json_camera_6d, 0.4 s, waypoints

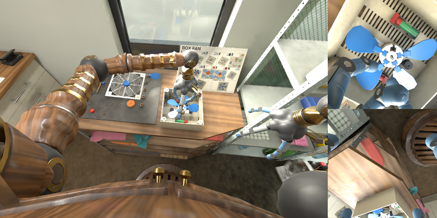R 449 108 637, -14 40 91, -98 8 -18, 195, tips 0 -110 179, 109 0 179, 0 109 179, -109 0 179. L 125 -60 854, 2 60 80, -27 77 -57, 106, tips 0 151 152, 24 0 179, 0 26 114, -25 0 179. Base. Head 6 60. Camera 821, 0 -49 -87
{"right": {"position": [0.449, 0.108, 0.637], "rotation": [0.145, 0.913, -0.381, -0.980, 0.080, -0.182], "gripper": 0.195, "thumb": [0.000, -0.110, 0.179], "index": [0.109, 0.000, 0.179], "middle": [0.000, 0.109, 0.179], "ring": [-0.109, 0.000, 0.179]}, "left": {"position": [0.125, -0.060, 0.854], "rotation": [0.962, 0.206, -0.180, -0.272, 0.774, -0.571], "gripper": 0.106, "thumb": [0.000, 0.151, 0.152], "index": [0.024, 0.000, 0.179], "middle": [0.000, 0.026, 0.114], "ring": [-0.025, 0.000, 0.179]}, "base": [0.000, 0.000, 0.000], "head": [0.098, 1.050]}

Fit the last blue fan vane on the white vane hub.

{"right": {"position": [0.448, 0.108, 0.637], "rotation": [0.146, 0.913, -0.382, -0.980, 0.081, -0.181], "gripper": 0.195, "thumb": [0.000, -0.110, 0.179], "index": [0.109, 0.000, 0.179], "middle": [0.000, 0.109, 0.179], "ring": [-0.109, 0.000, 0.179]}, "left": {"position": [0.078, -0.127, 0.851], "rotation": [0.850, 0.429, -0.305, -0.526, 0.692, -0.494], "gripper": 0.106, "thumb": [0.000, 0.151, 0.152], "index": [0.024, 0.000, 0.179], "middle": [0.000, 0.026, 0.114], "ring": [-0.025, 0.000, 0.179]}, "base": [0.000, 0.000, 0.000], "head": [0.096, 1.050]}
